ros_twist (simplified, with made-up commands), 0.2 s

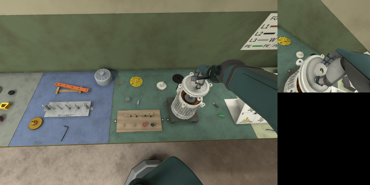R 408 390 1121, 0 0 -100, 69 73 0, 42, tips 16 16 124, 21 73 125, 4 73 125. Base. Head 58 58. Camera -23 231 1609, 28 45 -85, 85 -53 0

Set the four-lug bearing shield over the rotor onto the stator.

twist: {linear: {x: 0.034, y: -0.032, z: -0.047}, angular: {x: -0.01, y: 0.02, z: -0.10}}
gripper: {position: 0.028}
thumb: {thumb_x: 0.000, thumb_y: 0.000, thumb_z: 0.000}
index: {index_x: 0.000, index_y: 0.000, index_z: 0.000}
middle: {middle_x: 0.000, middle_y: 0.000, middle_z: 0.000}
cmd_vel: {linear: {x: 0.000, y: 0.000}, angular: {z: 0.00}}
head: {pan: 0.00, tilt: 0.00}
